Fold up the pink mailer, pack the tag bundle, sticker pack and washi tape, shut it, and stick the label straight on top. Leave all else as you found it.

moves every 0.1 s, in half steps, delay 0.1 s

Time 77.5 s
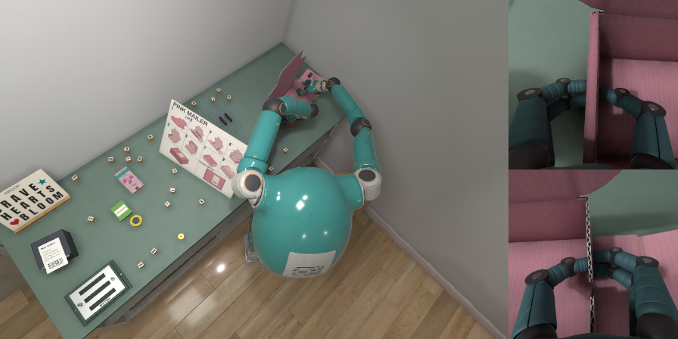C565 R606828530445572542559499581000t500490628i512505629m488505631e660776435 L576828481451579536559499581010t500514628i512487628m488487628e551741429

L497534506498494512500
Li500500501
Lt500501500
L495530507502496512500m500500501
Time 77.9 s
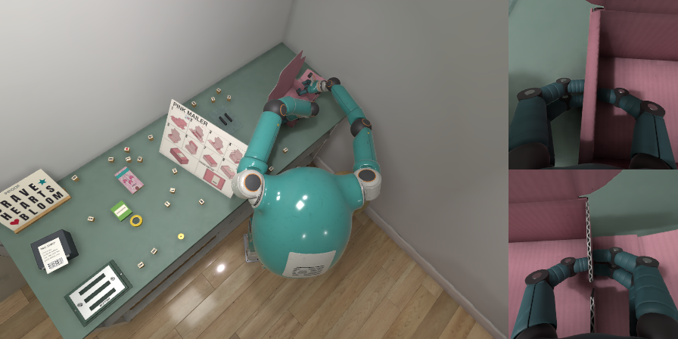C565 R606828530445572542559499581000t500490628i512505629m488505631e660776435 L576829481450580533557502582010t500513628i512486629m488486628e552743429

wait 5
L495528505502496512500t500499500i500502500m500502500
L494526503501498510500t500493497i500506498m500506498
L494522503501498508500t500488493i500511495m500511495
L496516503501498506500t500487491i500512494m500512494
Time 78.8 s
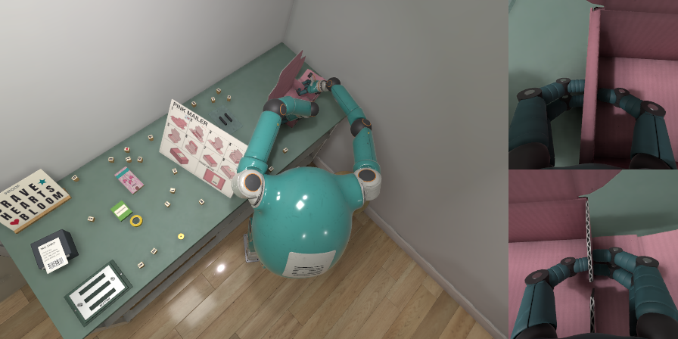C565 R606828530445572542559499581000t500490628i512505629m488505631e660776436 L576829481450580534558502581009t500513627i512487629m488487629e551743429

L496512501501498506500t500486491i500513494m500513494
L498508502501498504500t500487492i500513494m500513494
Le514502496
Li500514493m500514493
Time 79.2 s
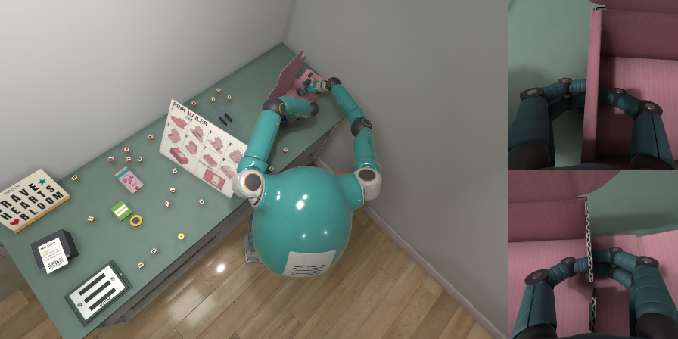C565 R606828530445572542559499581000t500490628i512505629m488505631e660776435 L576828481451581533558502582004t500510627i512489629m488489629e551742429

hold
hold
L497516505501500506500t500489493i500511494m500511494
L497522506503498508500t500493496i500508496m500508496
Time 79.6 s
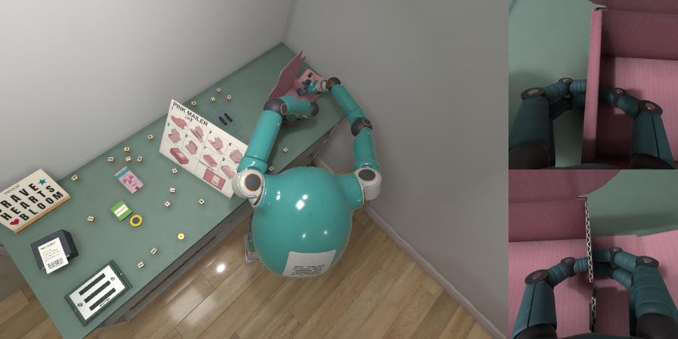C565 R606828530445572542559498581000t500490628i512505629m488505631e660776436 L576828481450580533557502582004t500510627i512489629m488489629e552741429

L495526507503498510500t500495497i500506497m500506497
L495530507503500510500t500497498i500505498m500505498
L495534507504498512500t500498499i500504499m500504499
L493536507504498512500t500499500i500503500m500503500
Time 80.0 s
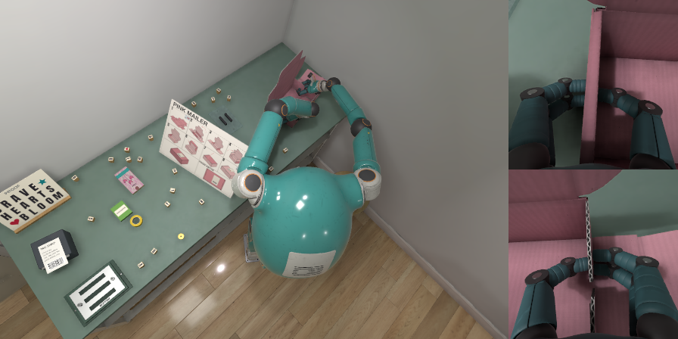C565 R606828530445572542559498581000t500490628i512505629m488505631e660776435 L576829481449579533557502582005t500510627i512488629m488488629e553743428

hold
Li500503500m500503500
Lt500499500i500502500
Lt500500501
Lm500502500
hold
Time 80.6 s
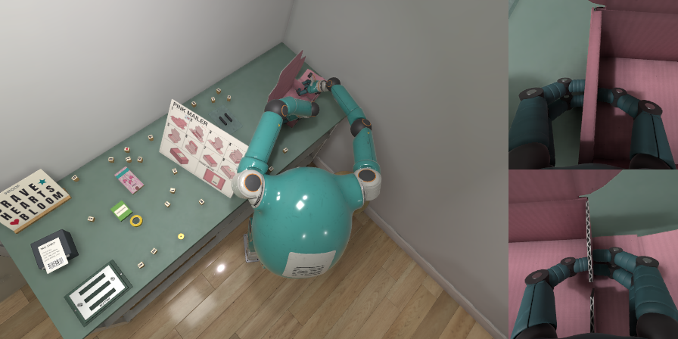C565 R606828530445572542559499581000t500490628i512505629m488505631e660776436 L576829481449579533557502582006t500511628i512488629m488488629e553743428

Li500502500
L493536507i500501500m500501500
Lt500501500i500499500m500500501
L493538507504498514500t500503500i500498500m500498500
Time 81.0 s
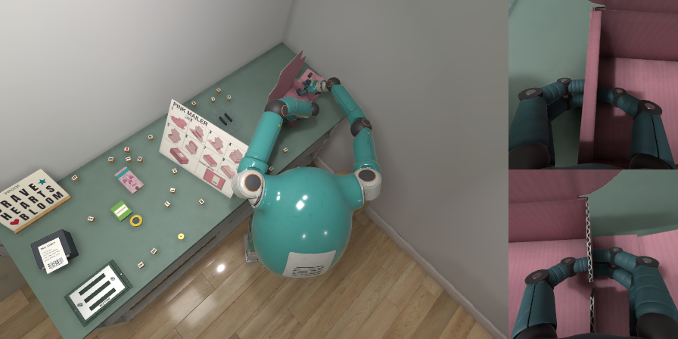C565 R606828530445572542559499581000t500490628i512505629m488505631e660776436 L576829481449579533557502582007t500511628i512487629m488487629e553743428

L493538507i500498501
Lm500498501
Lt500501500
L493536505504498514500t500501500
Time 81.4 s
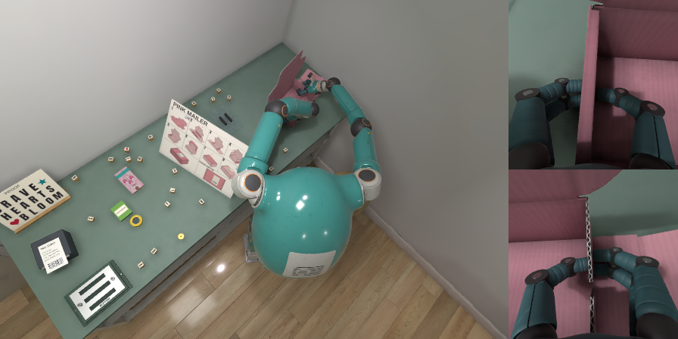C565 R606828530445572542559499581000t500490628i512505629m488505631e660776436 L577829481449579534557502582012t500513628i512485629m488484629e553744428

hold
hold
R502522502 L490528503502498512500t500497501i500499501m500498501
R502518502 L492522501501500508500t500496501
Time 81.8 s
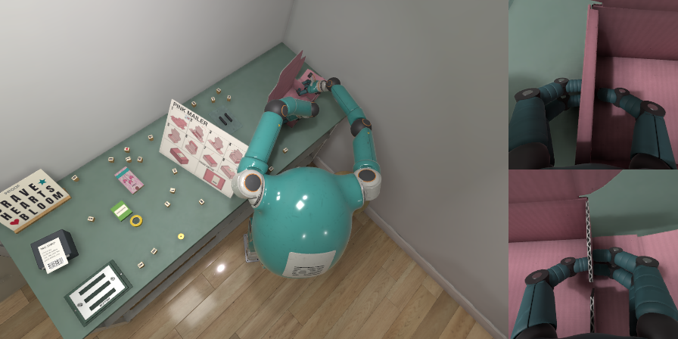C565 R606828530445572542559499581000t500490628i512505629m488505631e660776436 L577829481450580534558501582013t500514628i512484630m488484629e553743428

R502514502 L494514499503500506500m500499501
R502510500 L492508497503500506500t500497501
R501508496503504504500 L488508498503502506500t500497500
R501508492503506504500 L483508496503504506500t500497500
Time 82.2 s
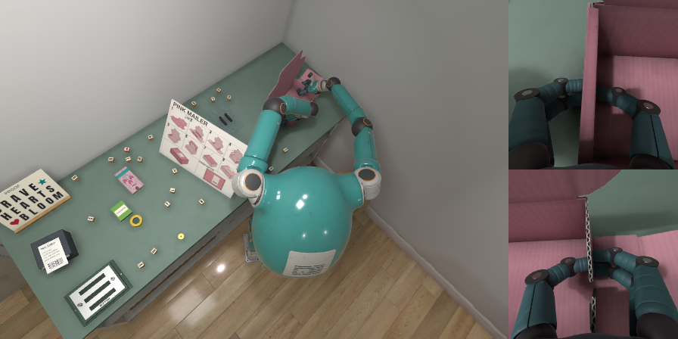C565 R606828530445572542559499580000t500490629i512505629m488505631e661776435 L577829481452581534559501581010t500510630i512483630m488482630e551741429

R502510486501508504500 L479510495503506506500t500498498i500503499m500503499
R501510482501510504500 L475510493503508504500t500492493i500508496m500508496
R501510478500512502500 L469510492503512504500t500487489i500513494m500513494
R500510472500512502500 L462510491503514504500t500485488i500512494m500512494
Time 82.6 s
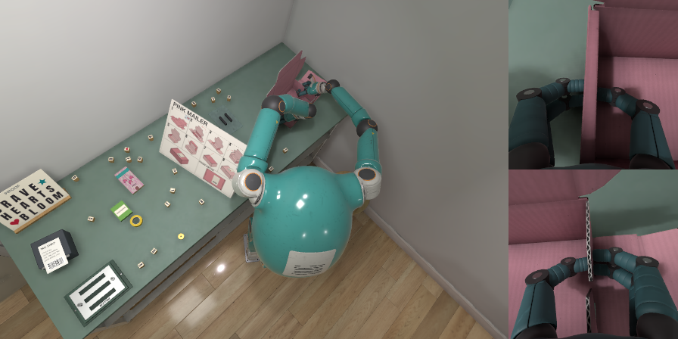C565 R605828528448572545565499576000t500491629i512505629m488505631e667775434 L574829481453580537563501578005t500509629i512487629m488486629e549739429

R497510466500514502500 L460510487501516504500t500484488i500512494
R497512462500518502500 L456510488501520504500m500510495
R494512456500520502500 L450510487503522504500i500512494m500511495
R493512450500522502500 L448510487503522504500
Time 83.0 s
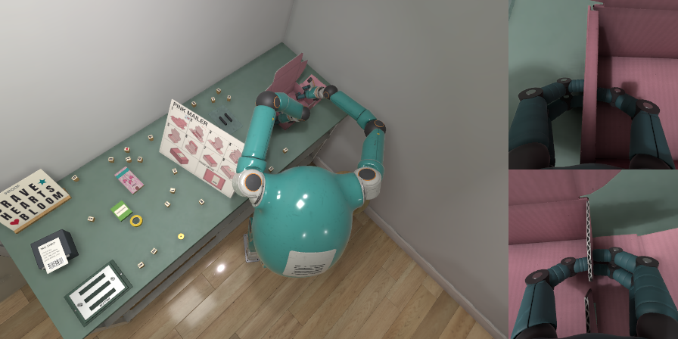C565 R605828522454572552574499567000t500491629i512505630m488505631e674772432 L568829479458580543572501569004t500509629i512487629m488488629e543734429

R493512448500522502500 L448510487503524504500
R493512448500522502500 L448510489502526502500e448484501
R491512449500522500500 L450510491500524502500e436500505
R489512451500522500500e511514490 L453510492503524504500e434508505
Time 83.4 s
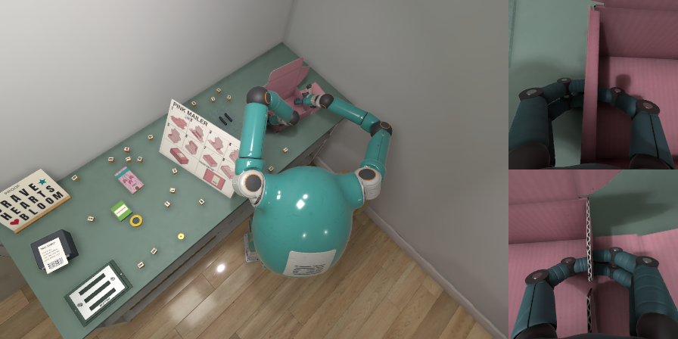C565 R604828512463572559584499554000t500491629i512505630m488505631e681771429 L559829477466580550583501555004t500509629i512487629m488488629e533728429

R489512453500522502500e507516493 L456510492503522504500e436510503
R490512455502520502500 L458510492502520502500e445508499
R490510459502516502500i500485491 L463512493502518502500e455506498
R489510461500514500500 L463512493502514502500e453506496
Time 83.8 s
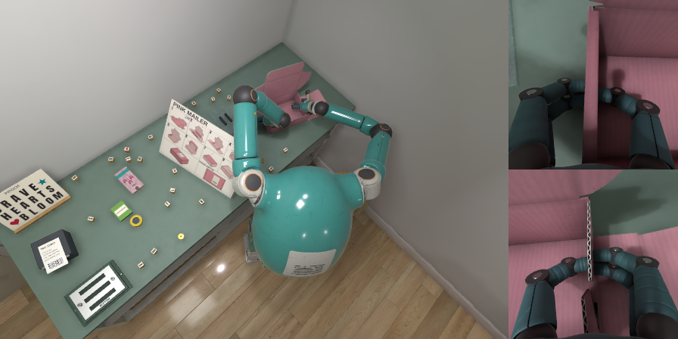C565 R602828503473572564592499539000t500491629i512506630m488505631e682773428 L554829476474580555591501541004t500509629i512487629m488488629e520728429

R489512465500510500500e497522494 L465510493503512504500e457512498
R490512471502508502500e499530492 L469510496502512502500e463512497
R493510477502506502500e499530492 L475510497502510502500e471510498
R493510479502504500500t500512491i500489493m500490493e497528492 L475512497
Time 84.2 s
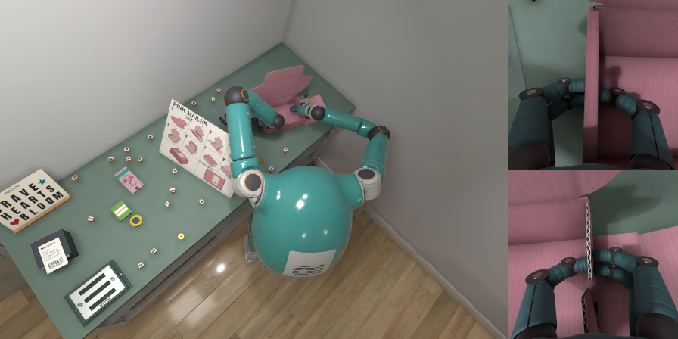C565 R601828498479572566595500531000t500491629i512506630m488505631e681776428 L550829475479580556594501533004t500509629i512488629m488488629e512729428

R494508485t500504497i500496498m500496498e499526492 L480514499505504503500
R494504489502500500500t500499500i500501500m500501500e501522492 L482516500
R497502492t500498500i500502500m500502500e501518492
R499496494500500500500t500497499i500503499m500503499e501512494
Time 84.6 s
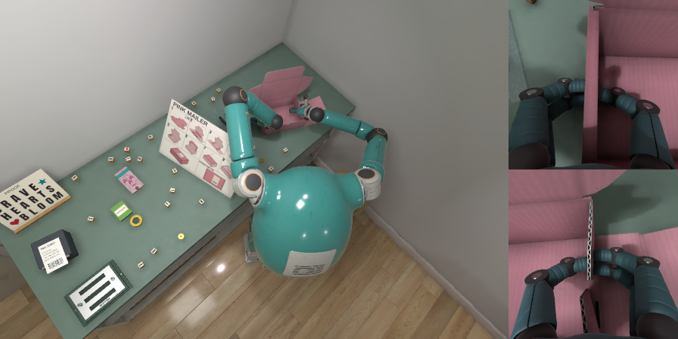C565 R600828496480572567596499529001t500489630i512507630m488506632e680780427 L549829475480580557595501531004t500509629i512488629m488488629e510729428

R499478494494500499500t500496499i500504499m500504499
R499454496487500496500t500488501i500512500m500513500
R501432496479500493500t500490500i500513501m500514500
R505424493471500492500t500493500 L484516500505500503500
